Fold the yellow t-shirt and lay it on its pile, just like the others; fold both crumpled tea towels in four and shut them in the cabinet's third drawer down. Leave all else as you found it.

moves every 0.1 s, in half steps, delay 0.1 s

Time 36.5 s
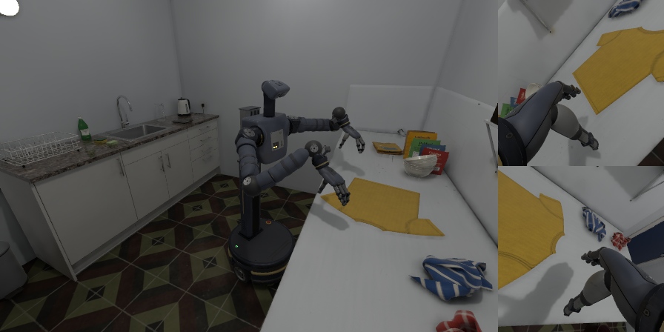C524 R589628456500600500572500431096t515488623i521606624m504606625r487607622l472604602e503623471 L649613560500600500427500569096t515512623i521394624m504394625r487393622l472396602e654599647

hold
L515492516497492497500
L540480538494478493500
L557472554492470490500
L559470559492468490500
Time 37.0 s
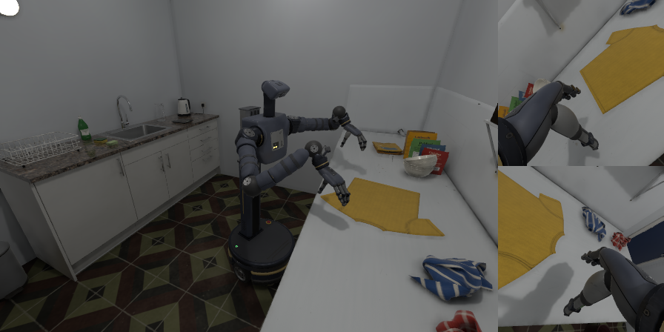C524 R589628456500600500572500431096t515488623i521606624m504606625r487607622l472604602e503623471 L655610565503600497421504561096t515512623i521394624m504394625r487393622l472396602e653598651

L556470560492468490500
L556470560492466490500
L554472561492466488500
L553472563492468488500
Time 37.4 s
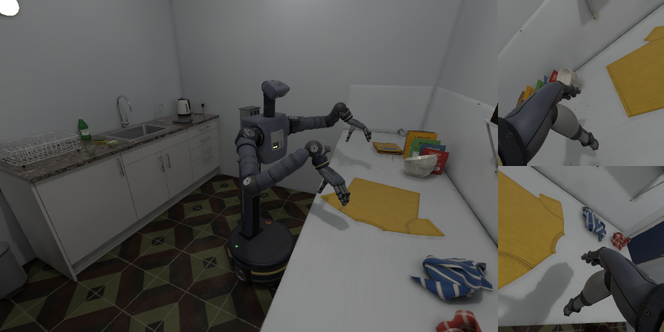C524 R589628456500600500573500431096t515488623i521606624m504606625r487607622l472604602e503623471 L669603580514599492408516536096t515512623i521394624m504394625r487393622l472396602e648595665

L549472566492468490500
L547472567492468490500
L544472568491468487500
L540472571492468488500
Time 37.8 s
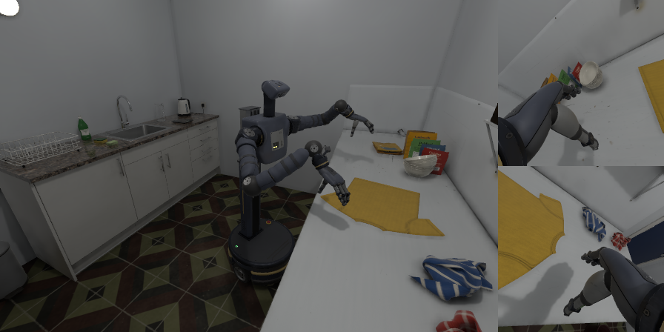C524 R589628456500600500573500431096t515488623i521606624m504606625r487607622l472604602e503623471 L680597594524596490404526512096t515512623i521394624m504394625r487393622l472396602e642593675

L537474574492468490500
L537476574492466490500
L534476577492466490500
L529476577492468490500
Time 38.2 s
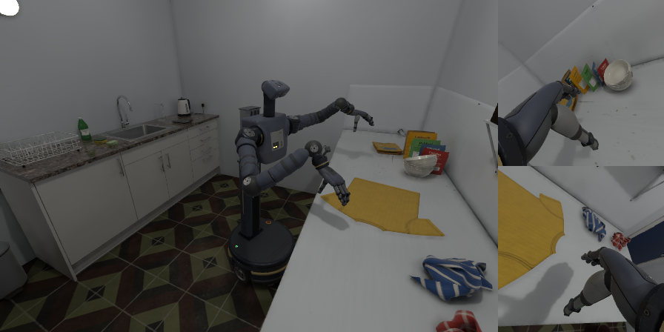C524 R589628456500600500573500431096t515488623i521606624m504606625r487607622l472604602e503623471 L687592608533594491406532489096t515512623i521394624m504394625r487393622l472396602e637591681

L524476579492468488500
L519478581492468488500
L515480584492468490500
L512482585492468490500e465492530
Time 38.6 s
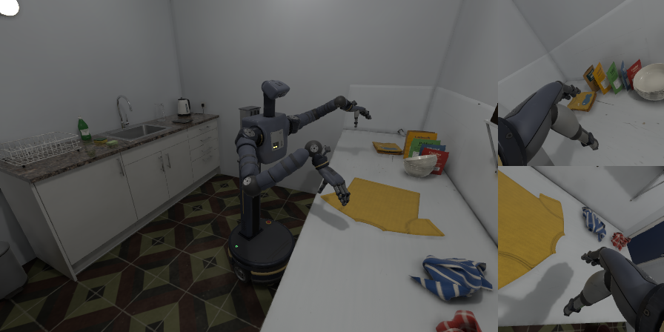C524 R589628456500600500573500431096t515488623i521606624m504606625r487607622l472604602e503623471 L693586628544590494416539462096t515512623i521394624m504394625r487393622l472396602e627587691

L506484584492466490500
L502484584492466488500
L497486584492468488500
L491488584492468490500
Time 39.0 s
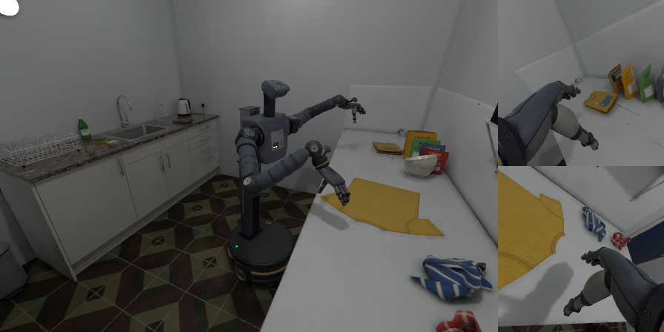C524 R589628456500600500573500431096t515488623i521606624m504606625r487607622l472604602e503623471 L694583644551586500429542443096t515512623i521394624m504394625r487393622l472396602e621586696

L486488584492468490500
L484490585492468490500
L478492582492468490500
L474494583492466490500
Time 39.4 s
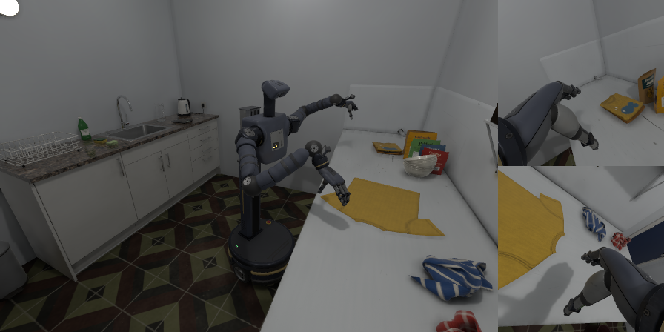C524 R589628456500600500573500431096t515488623i521606624m504606625r487607622l472604602e503623471 L691581663557582507448542425096t515512623i521394624m504394625r487393622l472396602e611584702

L470494581492466490500
L468496580492468490500
L466498577492468490500
L461498577492466490500
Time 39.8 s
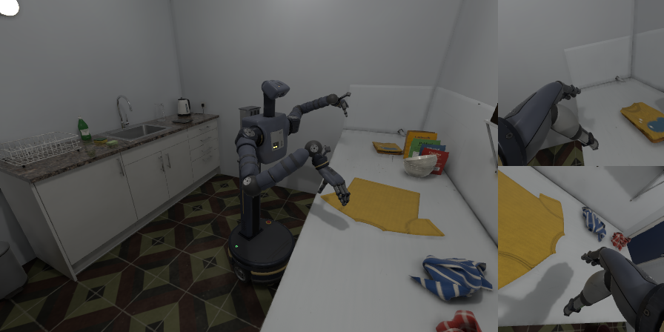C524 R589628456500600500573500431096t515488623i521606624m504606625r487607622l472604602e503623471 L684580683561578517475539411096t515512623i521394624m504394625r487393622l472396602e598584707

L470500557494476493500
L487500525497490497500e480494504
hold
hold
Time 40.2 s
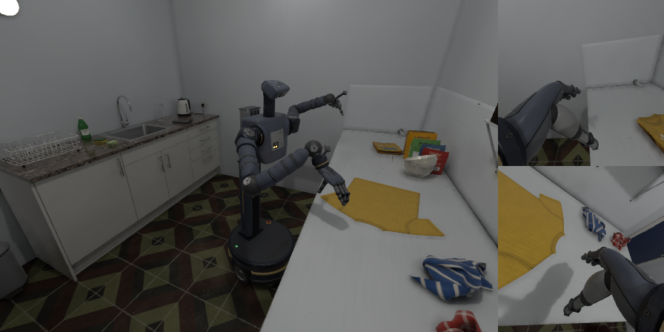C524 R589628456500600500573500431096t515488623i521606624m504606625r487607622l472604602e503623471 L680580691562576521486537408096t515512623i521394624m504394625r487393622l472396602e593583708

hold
hold
L503506493507512503500t500495501i500504501m500505500r500505500l500503502
L506514483515524507500t500489501i500512501m500512500r500512500l500509505
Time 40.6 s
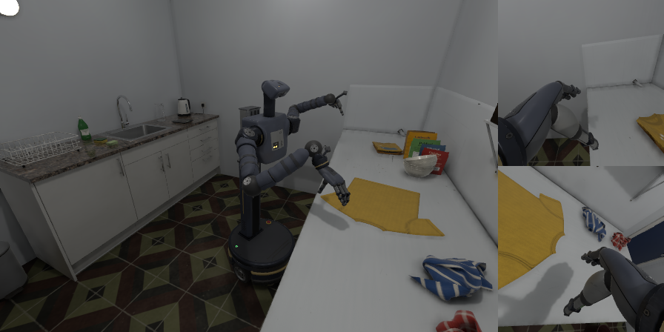C524 R589628456500600500573500431096t515488623i521606624m504606625r487607622l472604602e503623471 L680580690561576521485538409096t515512623i521394624m504394625r487393622l472396602e593583708

L507518479516530507500t500489501i500513501m500512500r500512500
L507518479516532507500t500487500i500512500m500512500r500512500l501509504
L507518479516532507500t500488500i500511500m500512500r500512500l501510503
L507516479515530507500t500488500i500511500m500512500r500512500l500510502
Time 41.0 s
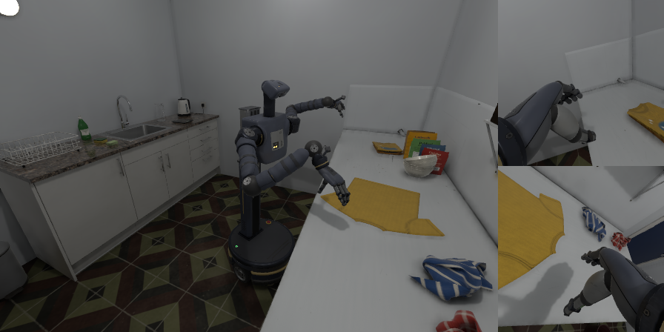C524 R589628456500600500573500431096t515488623i521606624m504606625r487607622l472604602e503623471 L682584685561577517461548422069t515495624i521412626m504411625r488410622l473408608e586583710

L507516479514530508500t500487500i500511500m500512500r500512500l500512501
L507518479516530509500t500488500i500511500m500512500r500512500l500512500
L509518480516530507500t500490500i500507500m500510500r500510500l500510500
L508516482515530507500t500498500i500506500m500505500r500505500l500505500
